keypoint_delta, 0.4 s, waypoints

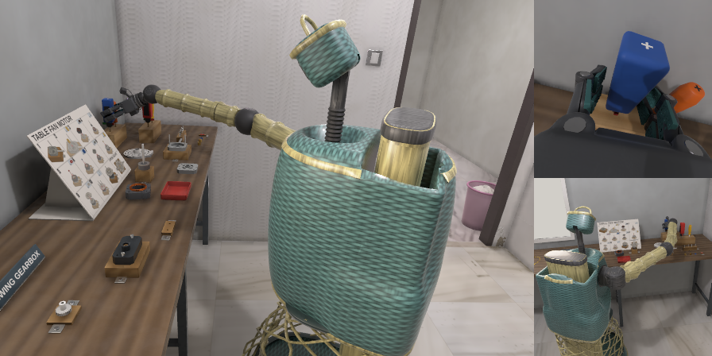R -710 442 1732, -89 45 -4, -5 -1 100, 62. Base. Camera 1397, 2 38 92, 100 -6 0

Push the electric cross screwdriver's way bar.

R533520502514525501514526501 B500500500
